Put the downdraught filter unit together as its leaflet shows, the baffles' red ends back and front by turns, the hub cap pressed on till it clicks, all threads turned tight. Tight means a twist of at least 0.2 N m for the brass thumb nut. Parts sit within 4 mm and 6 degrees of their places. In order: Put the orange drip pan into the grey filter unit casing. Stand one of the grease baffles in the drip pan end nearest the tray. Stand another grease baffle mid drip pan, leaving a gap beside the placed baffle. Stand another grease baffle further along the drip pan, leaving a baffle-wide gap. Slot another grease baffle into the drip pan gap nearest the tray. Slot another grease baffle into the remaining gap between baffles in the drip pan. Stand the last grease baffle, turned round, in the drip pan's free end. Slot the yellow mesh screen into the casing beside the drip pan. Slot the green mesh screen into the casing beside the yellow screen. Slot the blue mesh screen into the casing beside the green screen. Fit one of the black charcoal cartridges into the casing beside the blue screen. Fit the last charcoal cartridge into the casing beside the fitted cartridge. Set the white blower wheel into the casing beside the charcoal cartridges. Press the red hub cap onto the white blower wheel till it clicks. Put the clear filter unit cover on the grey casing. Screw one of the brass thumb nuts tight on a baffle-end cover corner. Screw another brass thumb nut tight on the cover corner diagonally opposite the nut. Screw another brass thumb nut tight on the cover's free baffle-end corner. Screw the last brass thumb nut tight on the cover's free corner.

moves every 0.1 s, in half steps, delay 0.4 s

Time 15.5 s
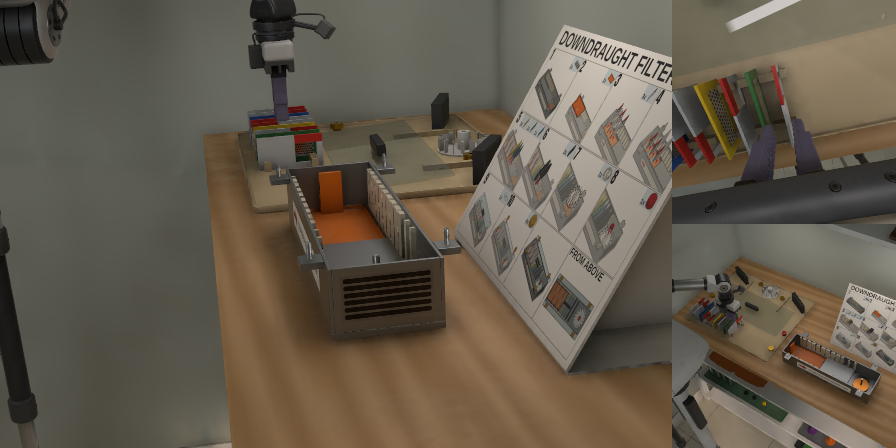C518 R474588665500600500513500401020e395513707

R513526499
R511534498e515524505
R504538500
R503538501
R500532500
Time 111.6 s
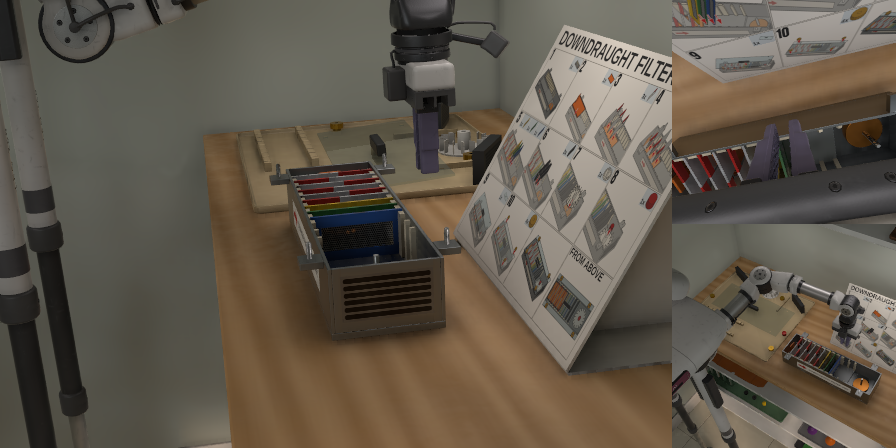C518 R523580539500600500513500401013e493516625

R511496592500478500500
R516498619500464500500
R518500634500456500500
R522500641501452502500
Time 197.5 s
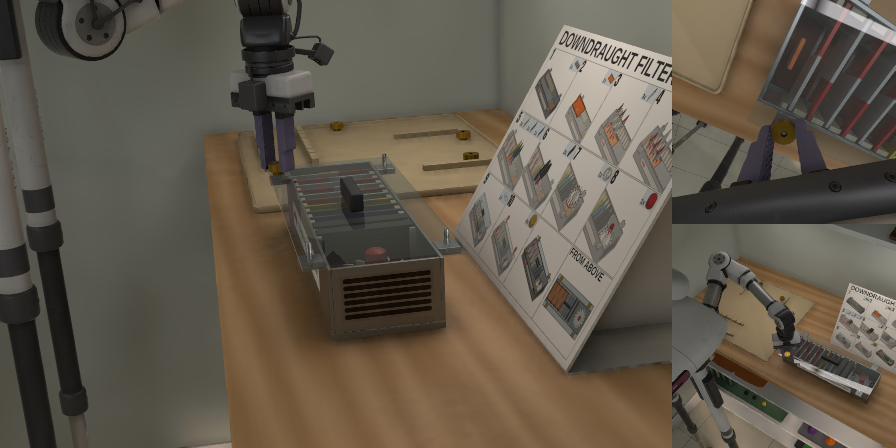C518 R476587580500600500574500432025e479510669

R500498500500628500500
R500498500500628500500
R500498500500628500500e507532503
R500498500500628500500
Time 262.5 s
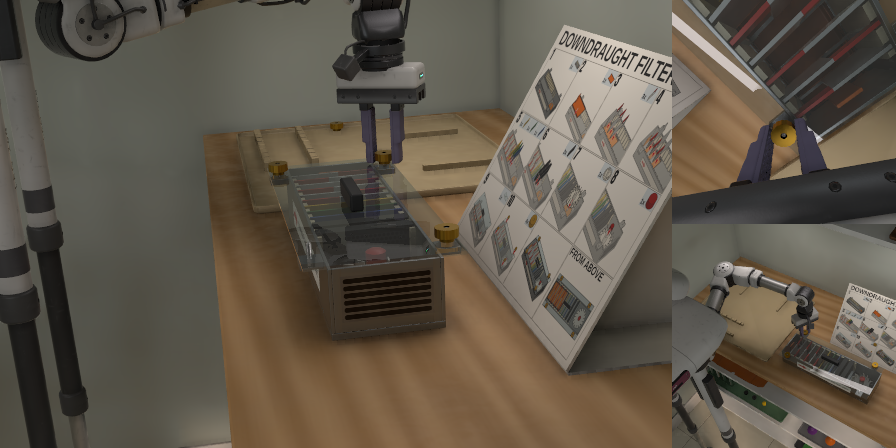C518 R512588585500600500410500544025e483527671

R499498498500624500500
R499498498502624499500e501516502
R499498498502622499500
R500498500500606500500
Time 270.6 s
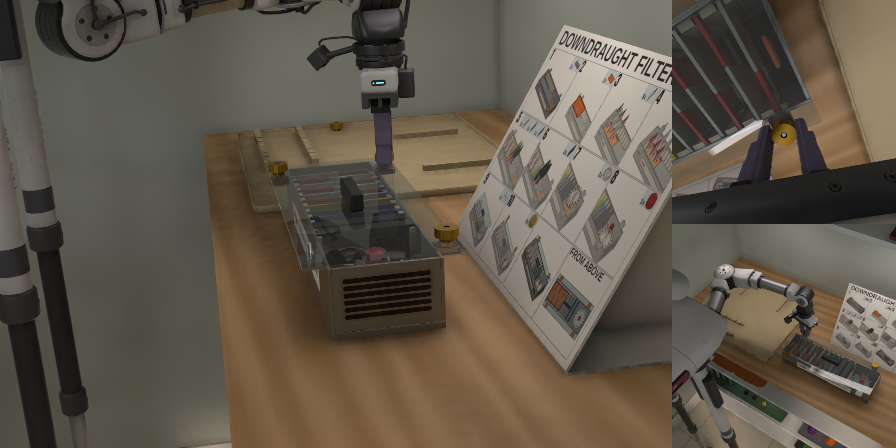C518 R512588585500600500511500599025e483531671

R500500500500508500500
R502500499500508500500
R500500500500508500500
R500500500500512500500
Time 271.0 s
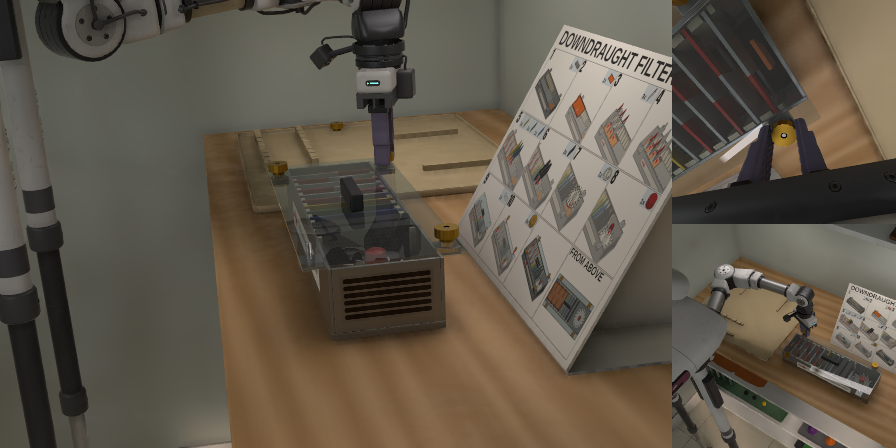C518 R512588585500600500523500597025e483531671

R500500500500518500500
R500500500500522500500
R500500500500522500500
R500500500500518500500
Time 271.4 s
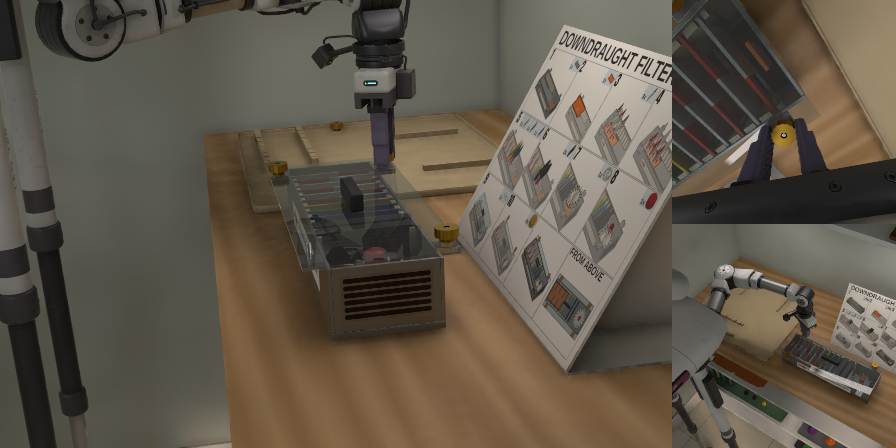C518 R512588585500600500528500596025e483531671

R500500500500512500500
R500500500500508500500
R500500500500508500500
R500500500500510500500
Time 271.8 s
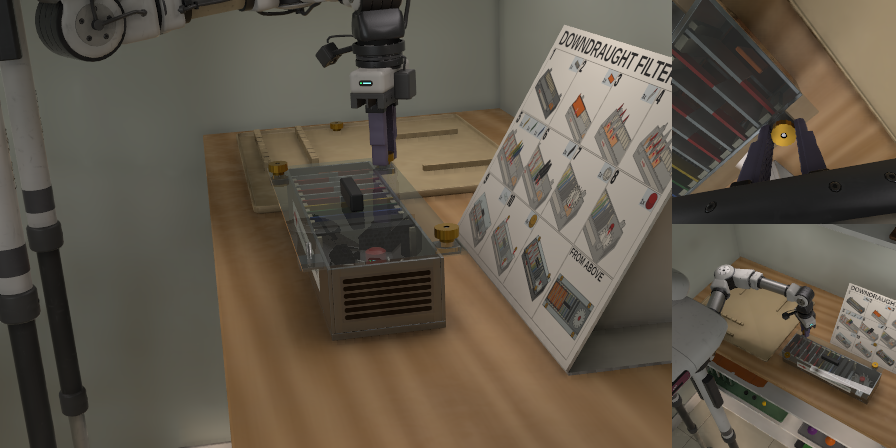C518 R512588585500600500540500592024e483531671

R500500500500510500500
R500500500500508500500
R500500500500508500500
R500500500500508500500
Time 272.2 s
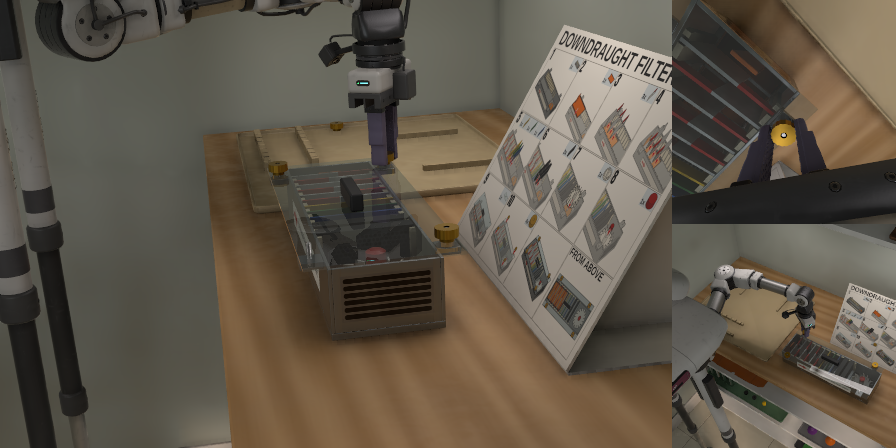C518 R512588585500600500545500589024e483532671

R500500500500510500500
R500500500500500500500
hold
hold
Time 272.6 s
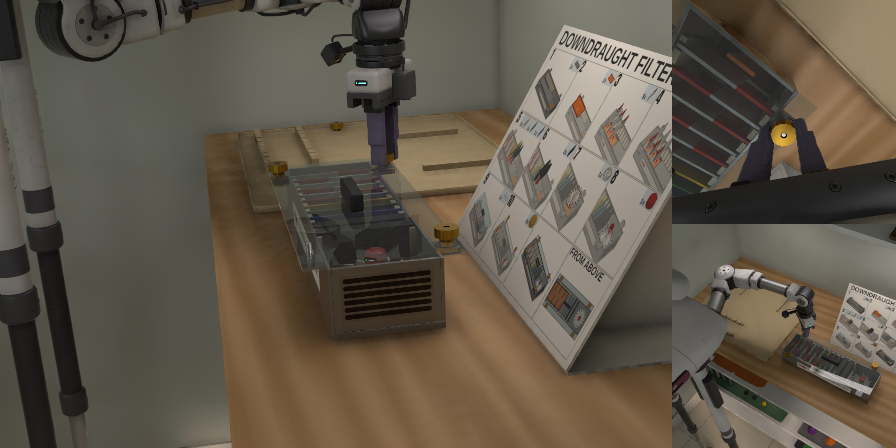C518 R512588585500600500550500587024e483532671

hold
hold
R500500500500498500512
hold
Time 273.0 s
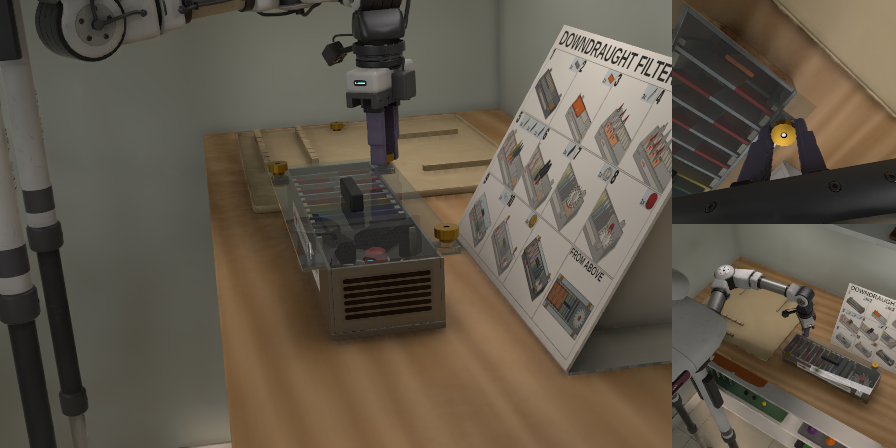C518 R512588585500600500551500586024e483532671

hold
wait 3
R500498500
R500486500
R500472500
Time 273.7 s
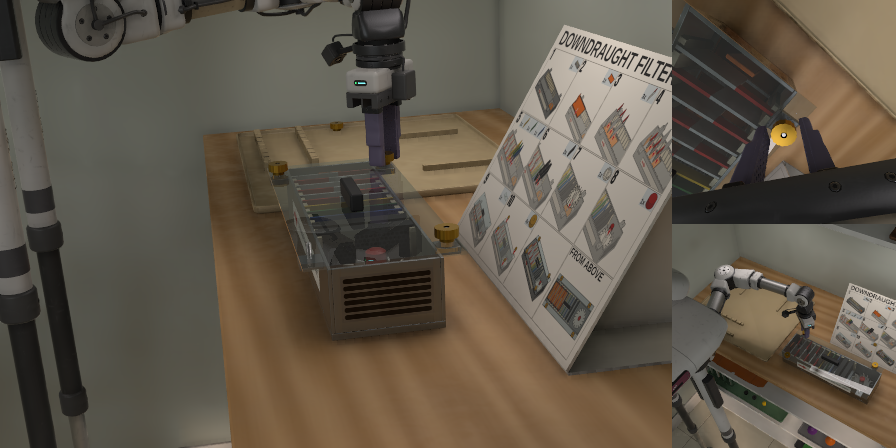C518 R512588585500600500550500586036e483532671

R500458504
R498454513
R494462541500496500500
R491476571500488500504
R487488606500468500500
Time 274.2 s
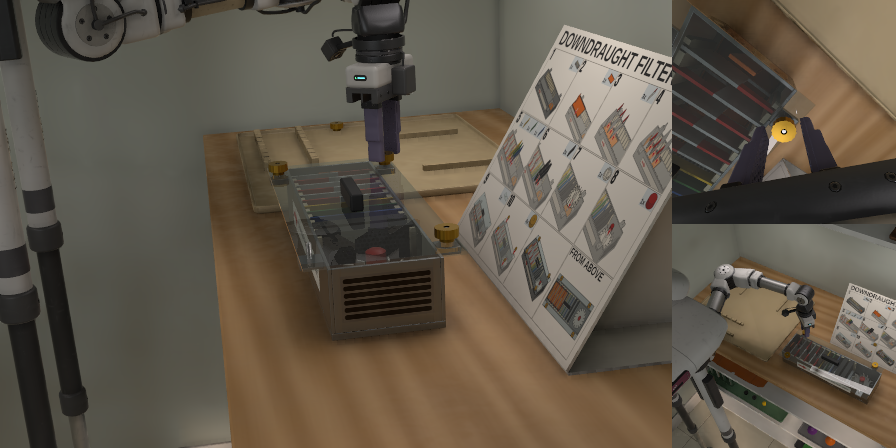C518 R512586585500600500550500586036e483530671

R484492629500446500500
R483496643501434502500
R483498646501430502500
R483500646501430502500
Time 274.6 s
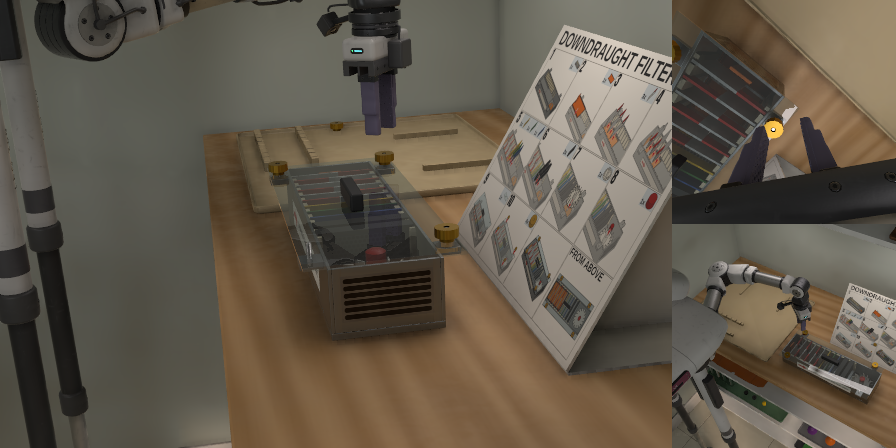C518 R511578592500600500547500588036e478527677

R483500646500428500500
R481500647500430500500
R481500647500430500500
R483500646501430502500
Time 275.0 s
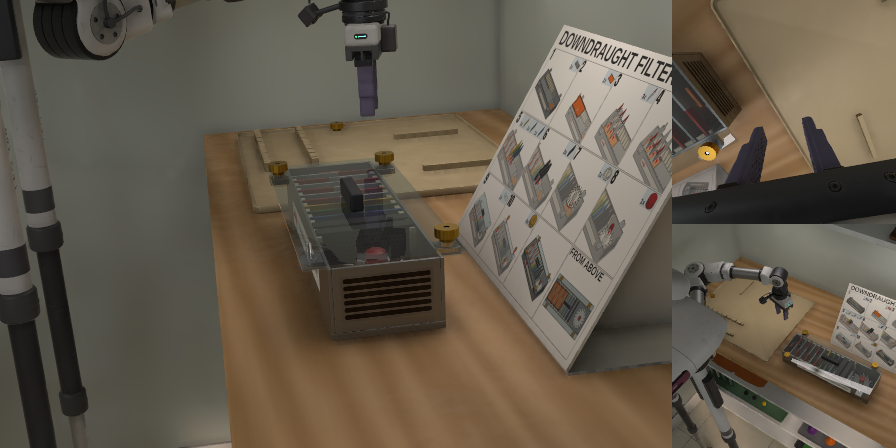C518 R508577619500600500508500600040e460526696

R483500646501430502500
R484500648501430502500
R482500649502430499500
R481500647502430499500
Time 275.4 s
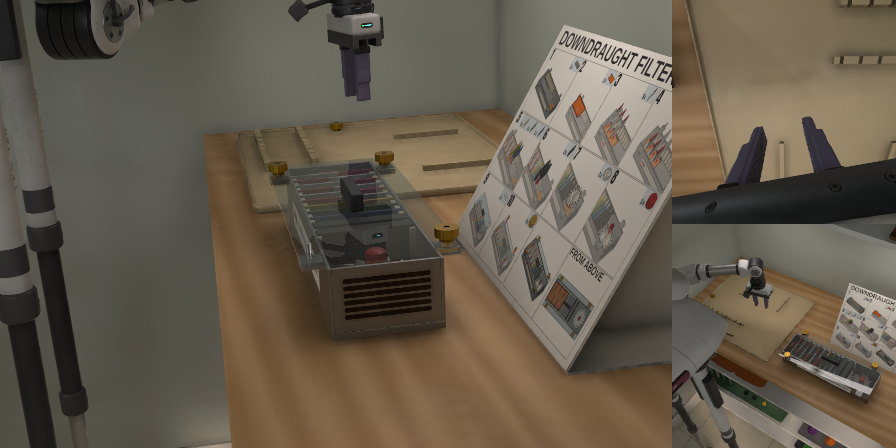C518 R505577649500600499459501591040e437526709

R482500644500430500500
R483502646500428500500
R483504646501430502500
R481514640503432501500
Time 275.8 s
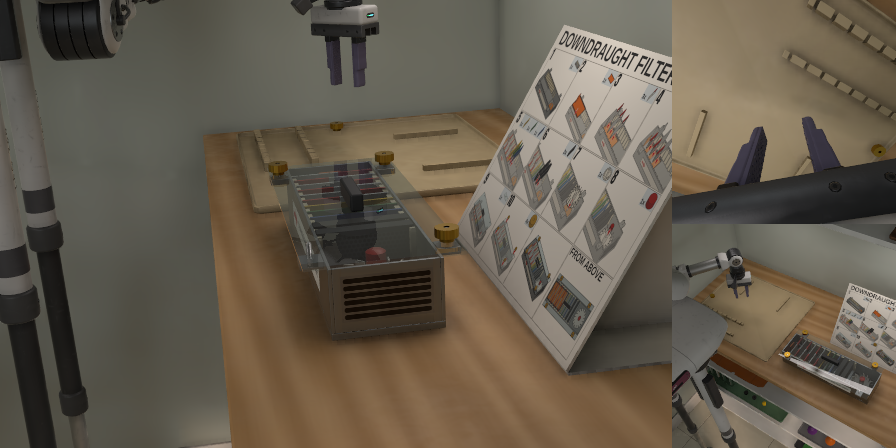C518 R502577678500600500421500561040e418526713

R484526629502438499500e488518503
R487546606502458499500
R492560580
R497566549
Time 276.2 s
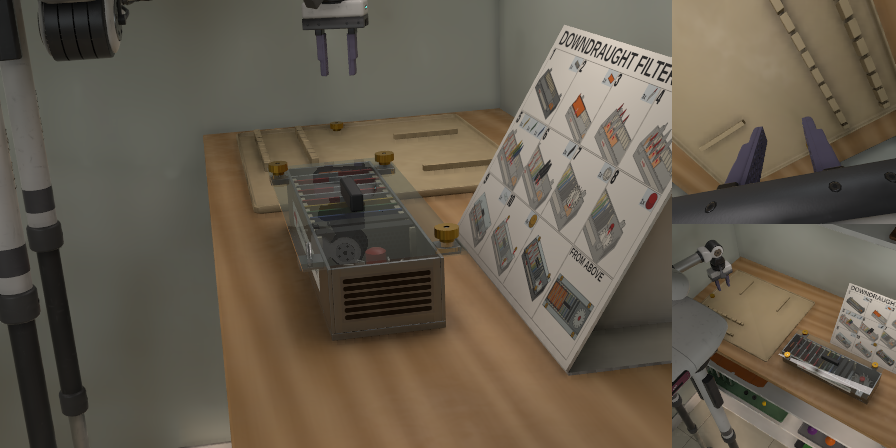C518 R498578708500600499401500516040e408526714

R500562523
R500542507
R501520502500500500500
hold
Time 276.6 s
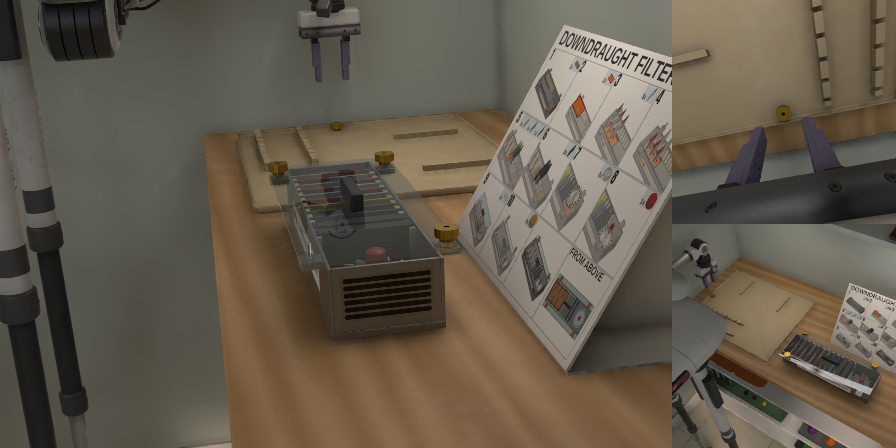C518 R495586730500600499401500486040e406531715

hold
hold
R501514497
R502530496
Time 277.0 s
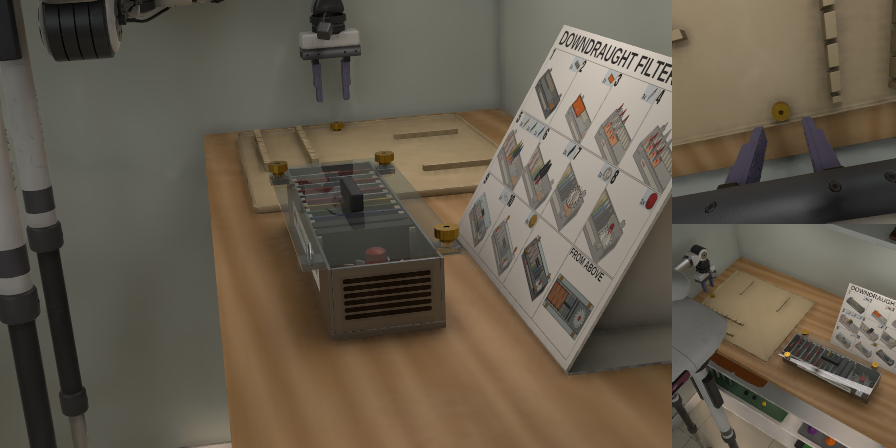C518 R495594733500600500401500486040e406535715

R504550495
R507556496
R503552498
R502538499502500499500
R500520500
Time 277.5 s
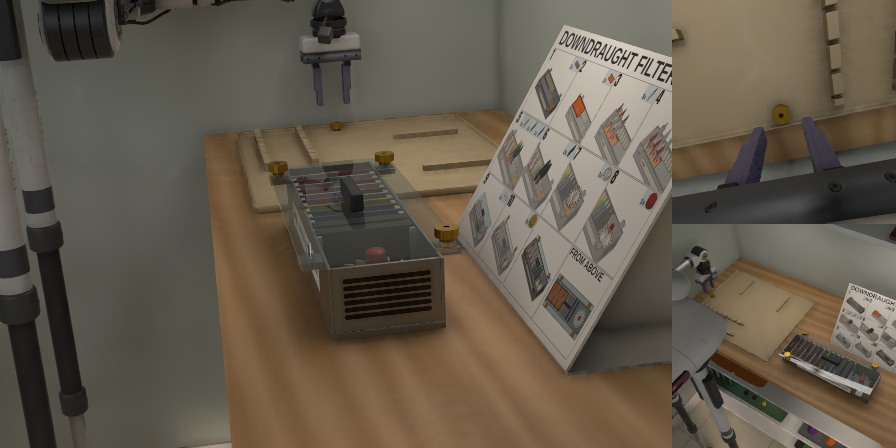C518 R495597732500600500401500486040e407537715

hold
hold
hold
R500500500500500500460
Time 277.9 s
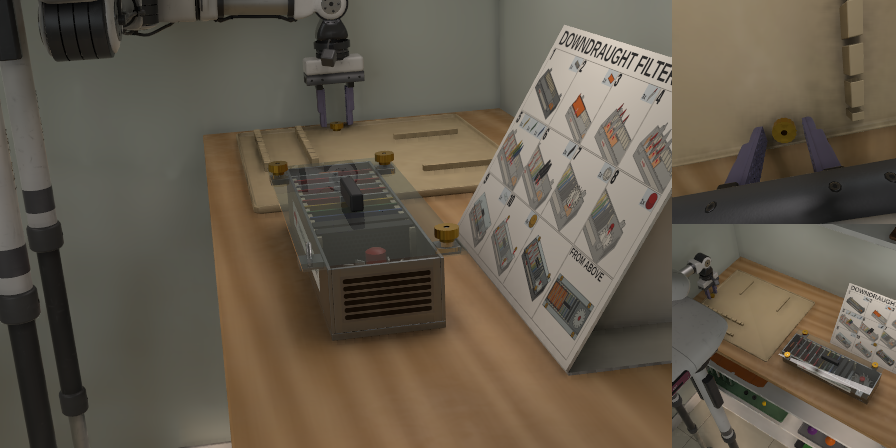C518 R496607732500600500401500486040e407541715

hold
hold
hold
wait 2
R500492500
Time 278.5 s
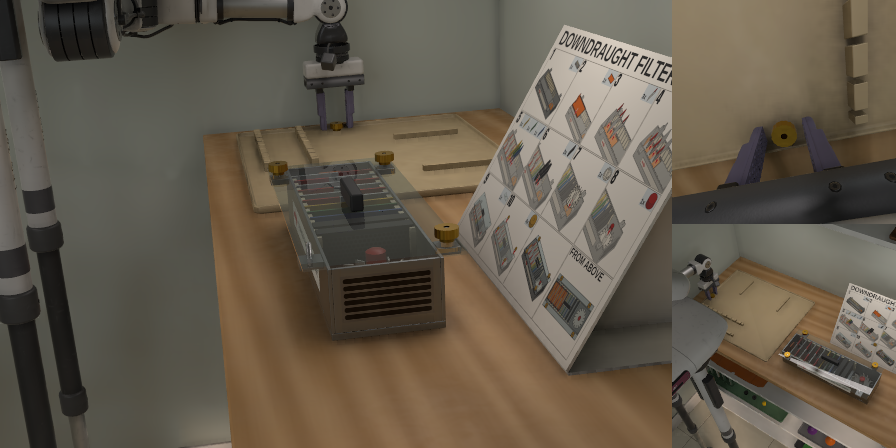C518 R496608732500600500401500486038e407542715

R500478500
R500452500
R500426500
R500408496
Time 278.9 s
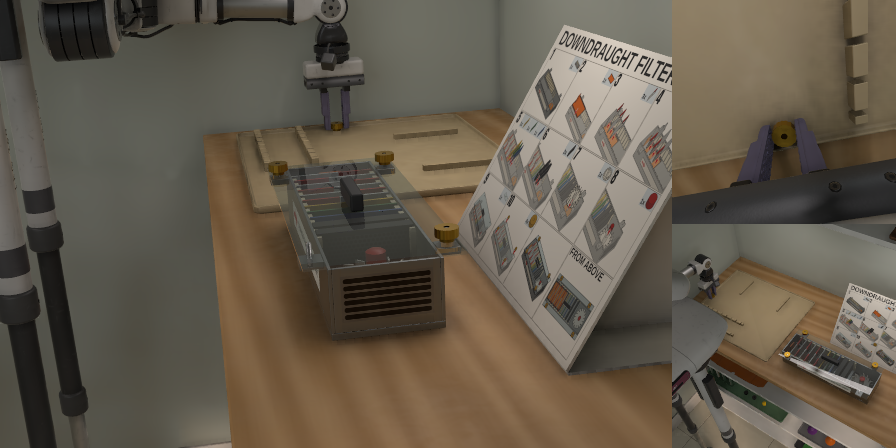C518 R496608732500600500401500486025e407542715

R499404487
R499412463500498500500
R499426433500494500500
R498452399498490501500
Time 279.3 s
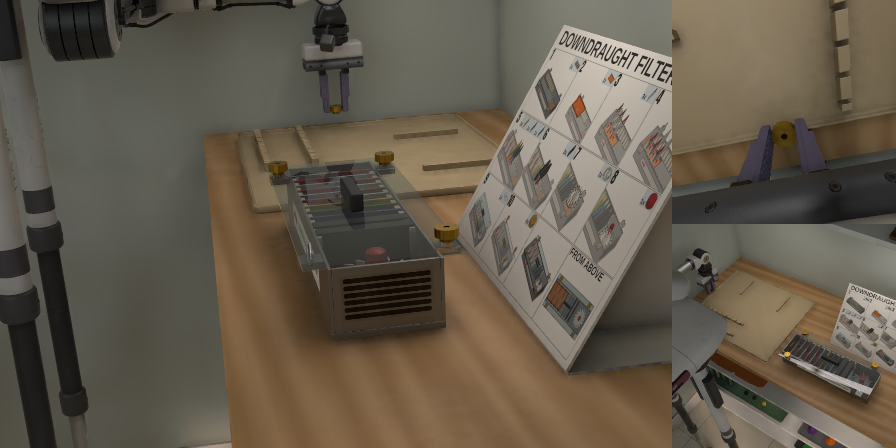C518 R496597732500600500401500486025e407537715

R497478371498488501500e495488499
R497496355498486501500e500496500
R496500350498486501500
R496500350498486501500
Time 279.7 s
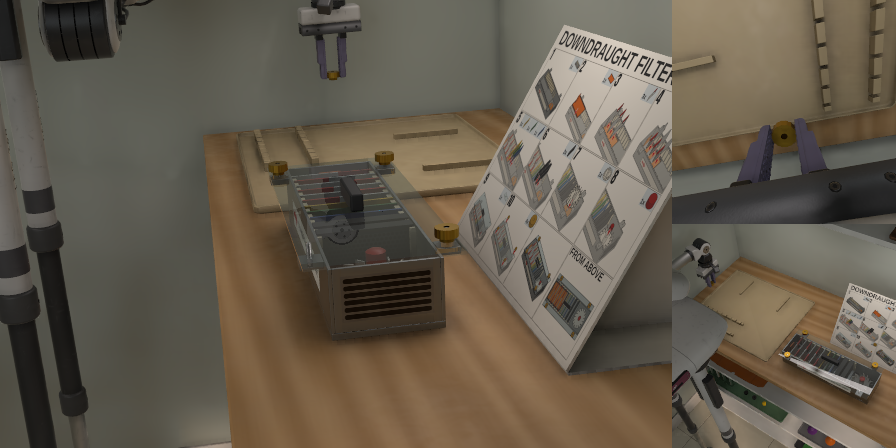C518 R496581723500600501401501483025e406528715

R498500349499486498500
R498502349499486498500
R497502348497486499500
R498502349498486501500
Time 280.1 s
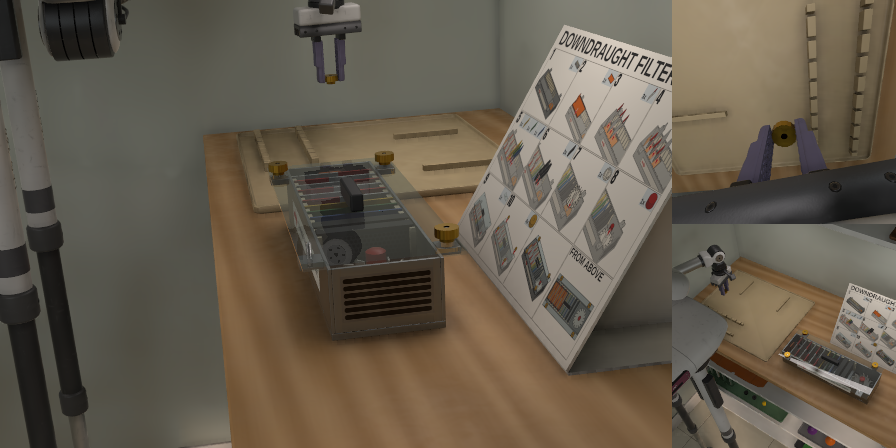C518 R495579694500600501403500474025e406525714

R498500349498484501500
R495500349497484499500
R495500349497486499500
R495500349497486499500
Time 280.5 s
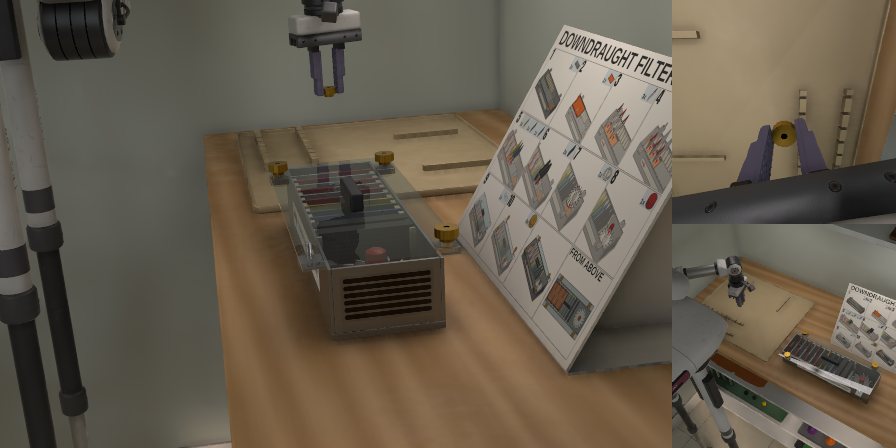C518 R494579664500600501406500465025e415522713

R498500349500486500500
R498502349500486500500
R498500349497486499500
R498500349497486499500
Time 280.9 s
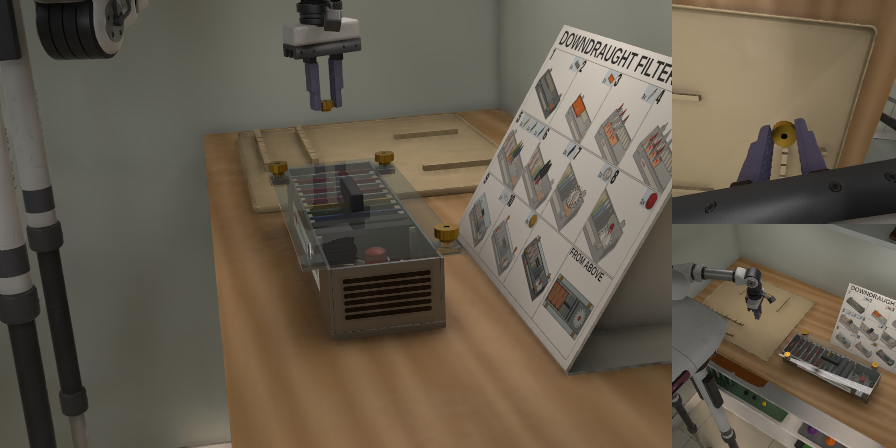C518 R493579635500600501411500455025e435517708

R495500349497486499500e609488386
R495500349498486501500
R495498349497486499500e591510373
R496498350499486498500e584528368
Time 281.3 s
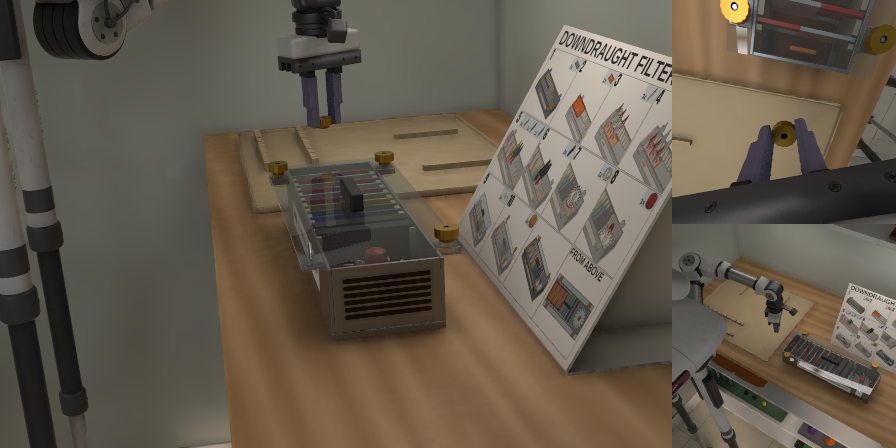C518 R492579605500600501416500446025e459511692

R496500350499486498500e570526360
R496502350500486500500
R496500350497486499500
R496498350497486499500
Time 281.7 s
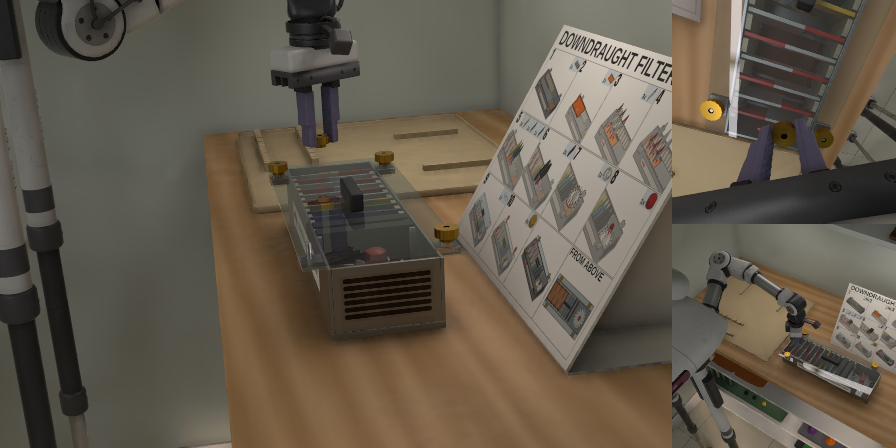C518 R491579575500600500421500438025e480509668

R499498351497486499500
R499500351499486498500
R497500352499486498500
R498500357499486498500
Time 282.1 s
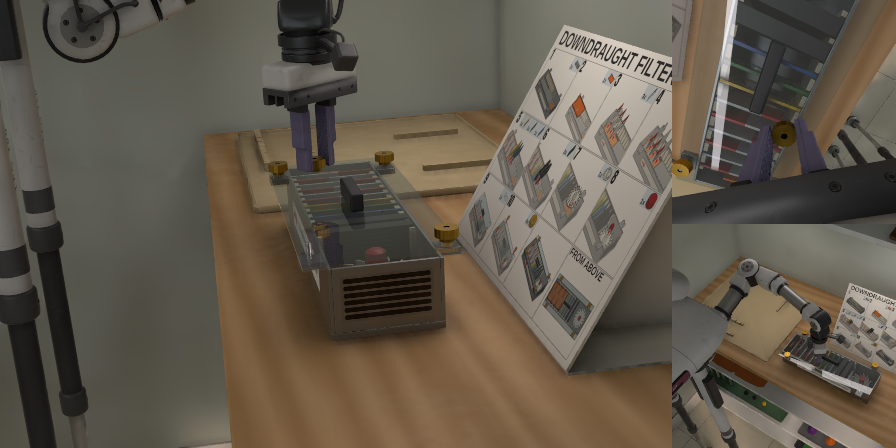C518 R489579545499600501428500431025e491513639

R498502368497486499500
R499508393497490499500
R502516429
R503516463
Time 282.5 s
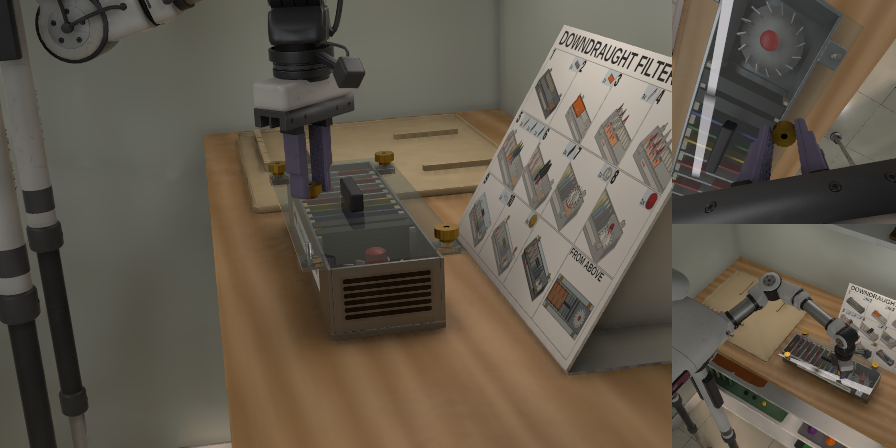C518 R488579515499600501435500424025e491514609

R504512488
hold
hold
hold
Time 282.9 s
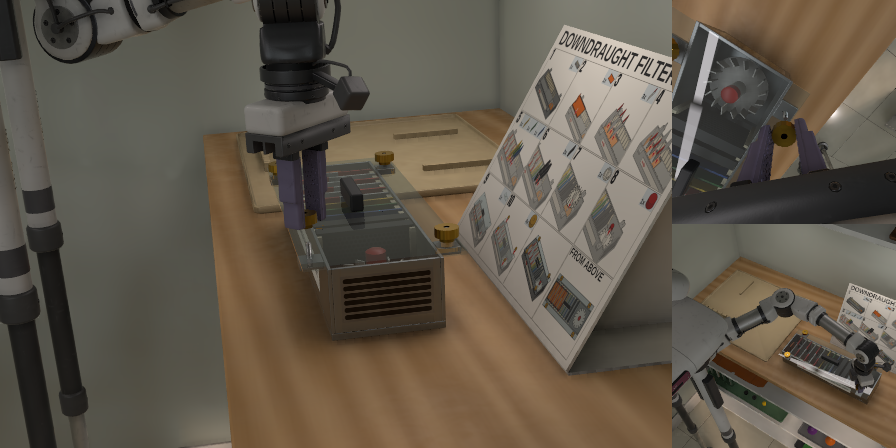C518 R488582496499600500440500420025e485518588

hold
R500502500
R501508502
R501512502
R503512501
R502512499
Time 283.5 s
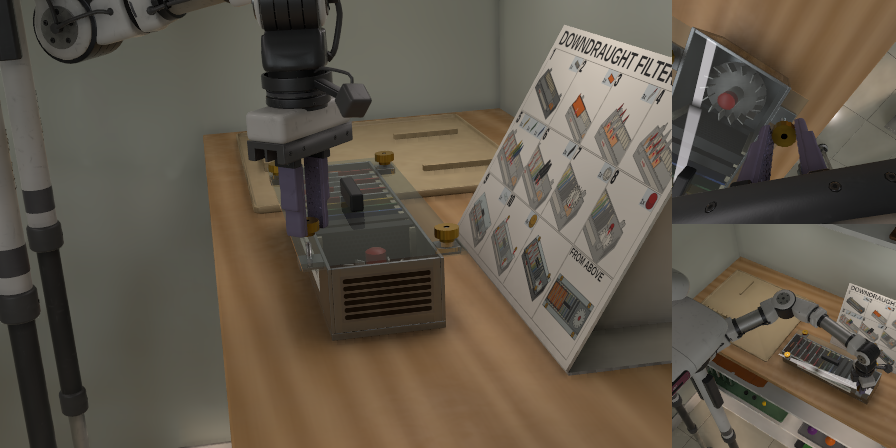C518 R488582496500600500440500420025e485519586

R500512500
R500514500
R500512500
R500512500
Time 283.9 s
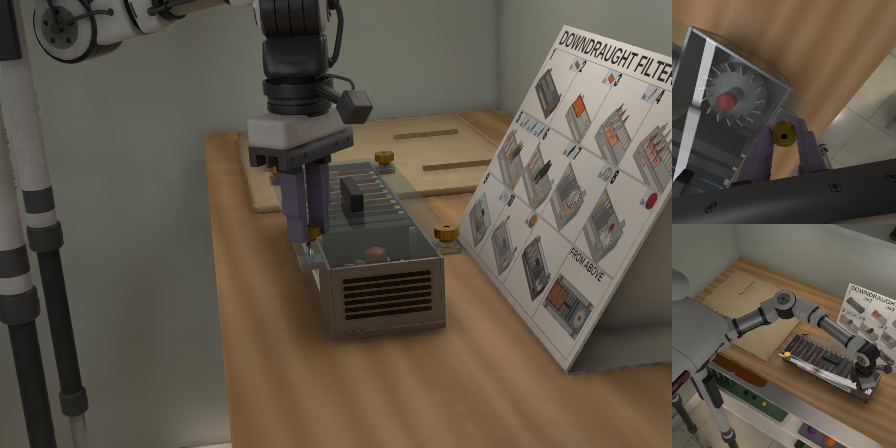C518 R488584496500600500440500420025e485520586

R500508500
hold
hold
R500506500502528499500
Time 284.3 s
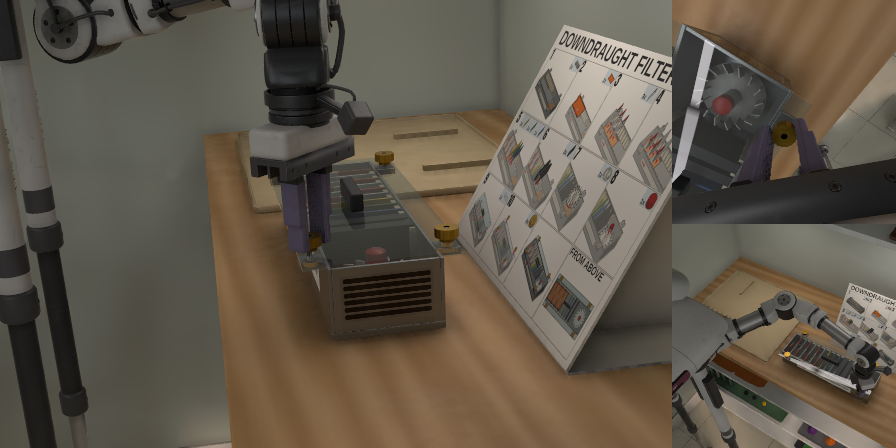C518 R488587496500600500440500420025e486522586

R500506500502558499500
R500506500500588500500
R501506502500608500500
R501506502500620500500
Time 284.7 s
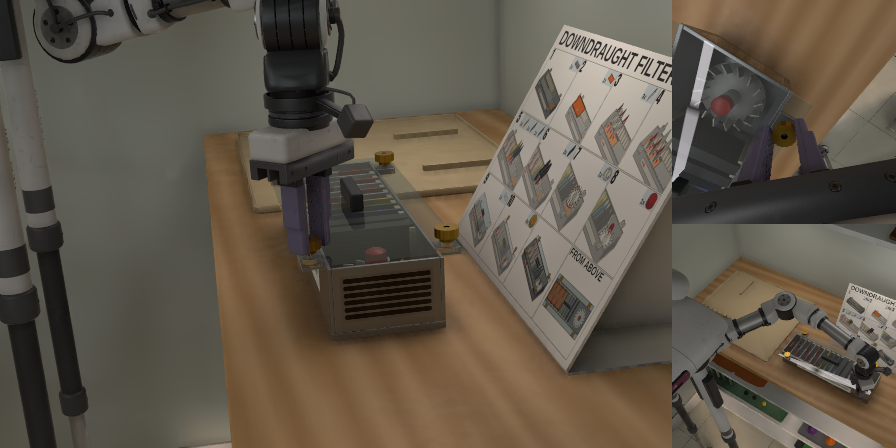C518 R488587496500600500439500421025e486522586

R503504501502622499500
R503504501502620499500
R503504501502620499500
R503504501500620500500
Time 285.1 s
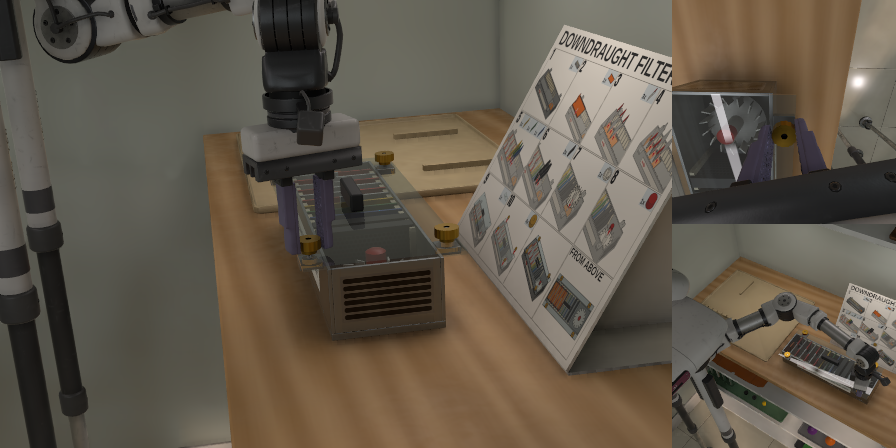C518 R488587496500600500404500473025e486523586

R505504501500622500500
R505504501502622499500
R505504501501622497500
R504504500501620497500
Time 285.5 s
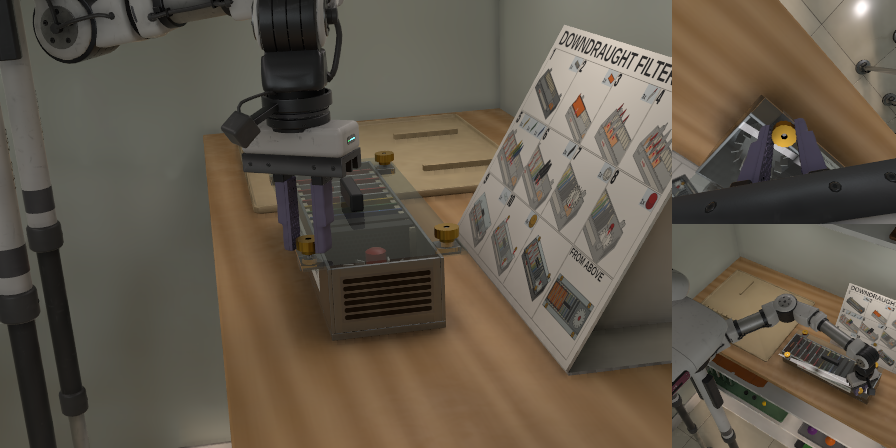C518 R488587496500600500415500552025e486526586

R506504499500620500500
R506504499500620500500
R506504499500622500500
R506504499499622498500
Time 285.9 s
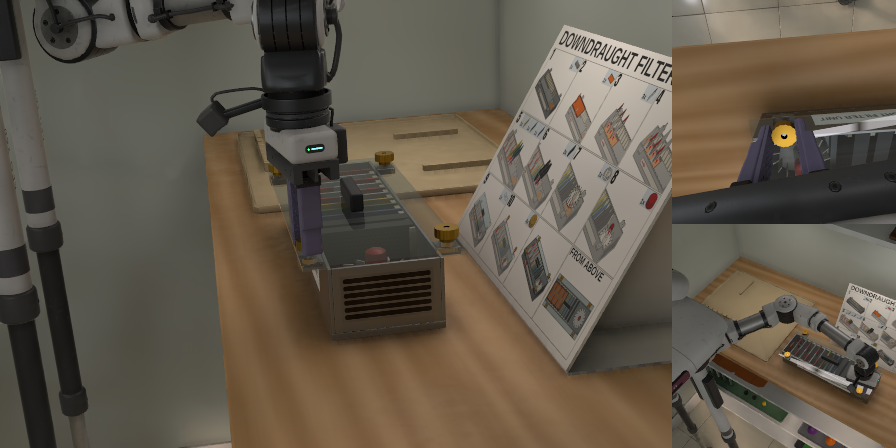C518 R487587496500600500482500598025e487527586

R505504497499618498500
R505504497499602498500
R505504497499580498510
R505504497499548498500
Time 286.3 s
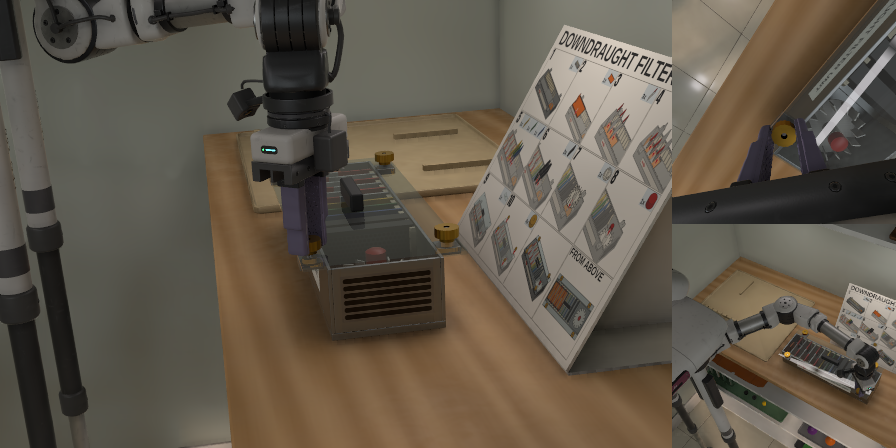C518 R488588496499600500560500580024e487529586

hold
hold
hold
hold
